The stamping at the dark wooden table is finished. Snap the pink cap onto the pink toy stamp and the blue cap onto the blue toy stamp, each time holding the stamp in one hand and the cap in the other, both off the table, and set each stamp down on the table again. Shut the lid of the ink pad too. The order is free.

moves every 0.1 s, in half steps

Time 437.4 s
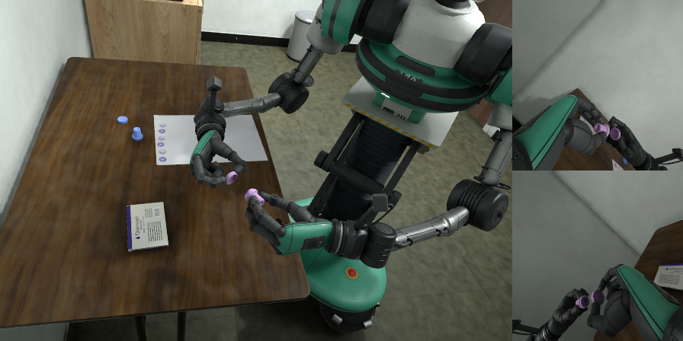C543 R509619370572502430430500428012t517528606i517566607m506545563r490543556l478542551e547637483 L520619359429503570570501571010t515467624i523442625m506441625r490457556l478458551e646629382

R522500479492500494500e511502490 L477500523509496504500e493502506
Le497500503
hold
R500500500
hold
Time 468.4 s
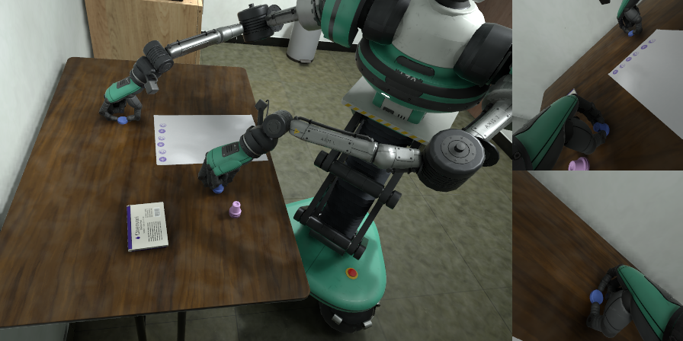C543 R430661456500600500402500479012t518528606i518565607m506544568r490540560l479540555e516604519 L503654401500600500599500512012t516466623i523440625m506438625r490459563l479461557e607596375

Rt500510496i502489495m500500497r500501497l500501498 Lt500492498r500500497
Rt500508497i501491496m500500497l500501498 Lt500491498i499504499m499506498l501499498
R502500501t500506497i501493496m500500497r499501498l500501498 L500498500r500500497l500500498
R501480503491500496500i501493497m500501498 L501478498507498503500i499504499l500500498
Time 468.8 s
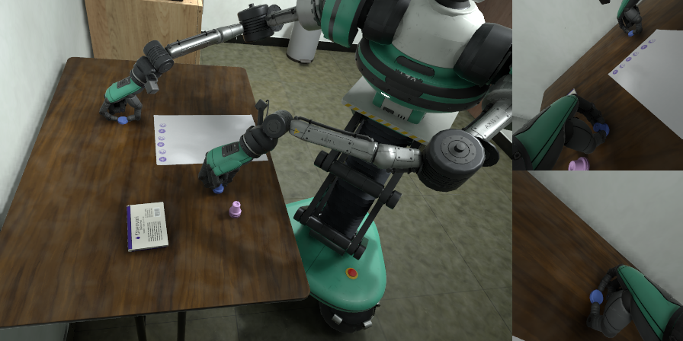C543 R431661456500600500402500479012t518528606i517565608m506544564r490541557l478541552e517604519 L503654401500600500599500512011t516465624i523441625m506439625r491460559l479461554e607596375

R499454502482496492500t499505498i501494497m500501498r500501499l500501499 L502452496518494508500t500491497m500506498r499499497l500500498
R505440493476494490500 L502442490526492511500e524486469
R516442483473494486500t500504498r500501499 L503446484528492512500e526480465
R529454467470494485500r499501499 L502458475532490512500r500499499l500499499e529490467
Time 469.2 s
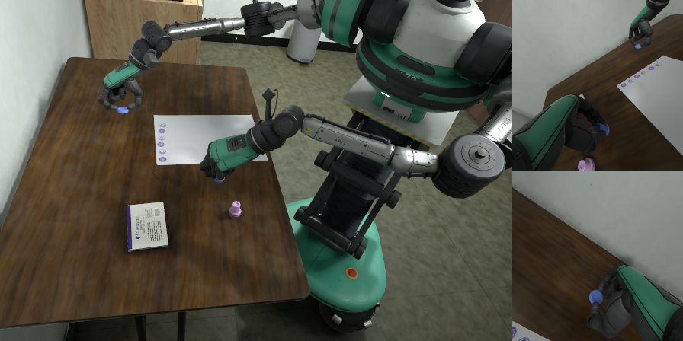C543 R432651454507599485403503476012t517528607i517565608m506545563r490542556l478542551e518603522 L503644399493599516598505517010t516465624i523441625m506439625r490459557l479460552e611593369

R540466452468492484500 L503470468534490512500
R547470442467492486500i501495498 L503476462533490514500r500499499l500499499
R550470439467492486500 L503478462533492514500r500499499l500499499
R552472440466492483500 L505480463535490515500
